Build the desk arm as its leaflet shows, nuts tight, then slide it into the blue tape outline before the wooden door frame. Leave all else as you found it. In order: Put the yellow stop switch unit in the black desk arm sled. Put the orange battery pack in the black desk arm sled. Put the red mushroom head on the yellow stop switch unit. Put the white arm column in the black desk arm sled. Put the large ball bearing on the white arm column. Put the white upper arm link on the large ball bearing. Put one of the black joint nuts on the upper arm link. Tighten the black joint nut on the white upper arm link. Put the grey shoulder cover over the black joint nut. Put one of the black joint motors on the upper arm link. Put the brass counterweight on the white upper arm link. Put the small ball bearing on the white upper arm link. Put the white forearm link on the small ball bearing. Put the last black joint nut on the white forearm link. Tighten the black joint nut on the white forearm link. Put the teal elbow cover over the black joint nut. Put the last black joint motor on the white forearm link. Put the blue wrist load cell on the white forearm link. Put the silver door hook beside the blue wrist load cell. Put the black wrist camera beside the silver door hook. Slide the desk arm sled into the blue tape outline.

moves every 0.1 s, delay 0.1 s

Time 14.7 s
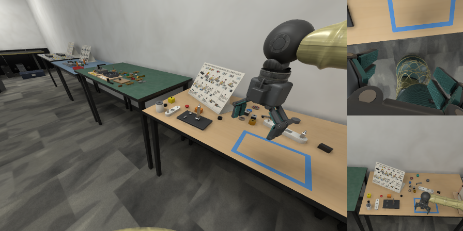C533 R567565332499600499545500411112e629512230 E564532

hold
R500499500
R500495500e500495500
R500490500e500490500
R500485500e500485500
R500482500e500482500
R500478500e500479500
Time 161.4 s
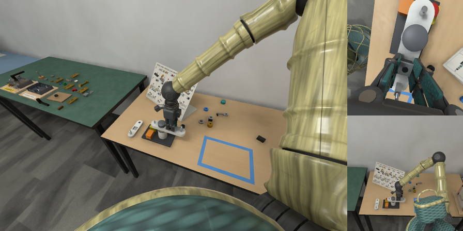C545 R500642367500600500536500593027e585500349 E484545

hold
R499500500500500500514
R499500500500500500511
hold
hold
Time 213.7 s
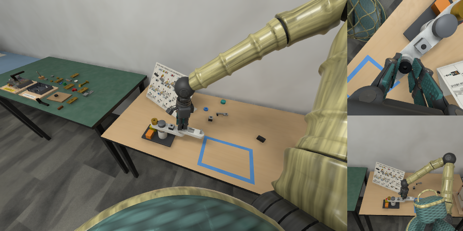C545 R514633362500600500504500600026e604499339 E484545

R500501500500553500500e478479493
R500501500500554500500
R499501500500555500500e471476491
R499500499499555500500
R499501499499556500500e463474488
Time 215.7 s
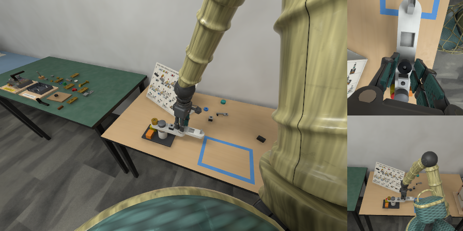C545 R514634362500600500447500415034e537467315 E484545

R500500499500486500500
R500500500500471500500
R501500500500457500500e529503511
R500500500500447500500
R499500500500443500500e539508514
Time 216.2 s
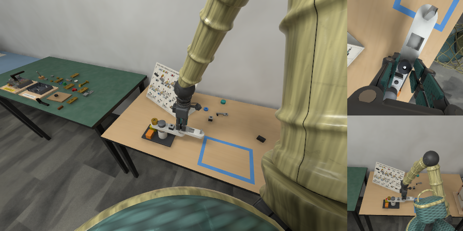C545 R514634362500600500496500400033e549468319 E484545

R499500500501443500500e542510514
R500499500501444500500
R500499500500444499500e544515516
R499500500500443499500
R500501500500443500500e546522517
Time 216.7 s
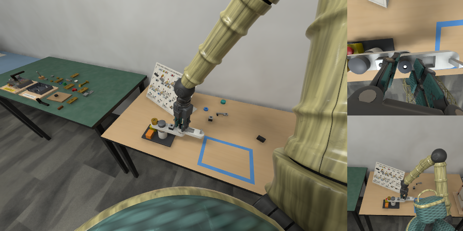C545 R514634362500600500587500450033e572476328 E484545

R500500500500443500500e546524517
R500499499501443500500e543526516
R499500500501443500500
R499500500500444500500e534527513
R499500500500445499500e532527511
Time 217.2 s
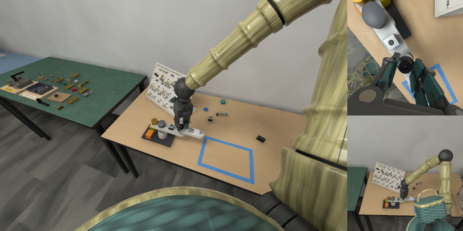C545 R514634362500600500584500555034e594490336 E484545

R500500500500446499500
R500500500500447500500e523522508
R499500499500448500500e522522508
R500500499501448500500
R500500500501448500500e517519506
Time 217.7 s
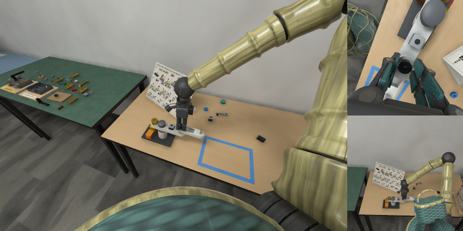C545 R514634362500600500496500600033e607502340 E484545

R499499500500448500500
R500500500500449499500e513518506
R500500500501449499500
R499500499500448500500e512516504
R499500499500450500500
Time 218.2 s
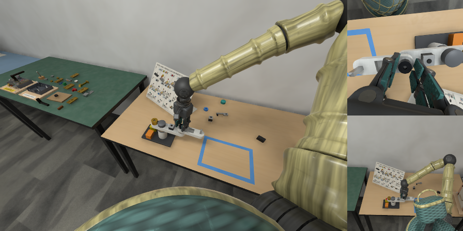C545 R514634362500600500414500552033e614511343 E484545

R500500500500456500500e509513503
R500500500500466500486
R499500500500482500500
hold
hold
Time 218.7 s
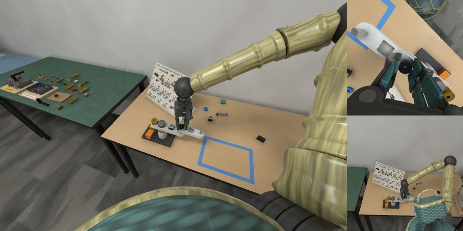C545 R514634362500600500400500493027e616515344 E484545

R500500500500500500500
R500500500500500500492
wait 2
R499500500500514500500e498498500
R499500500500530500500
R499500500500542500500e493489497
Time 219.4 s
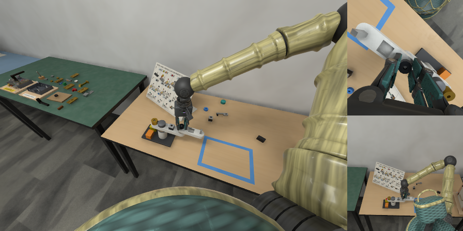C545 R514634362500600500400500508026e615514344 E484545

R499500499500549500500
R499500499500551500500e489485497
R500500500500551500500
R500501500500552500500e487484496
R499500500500552500500
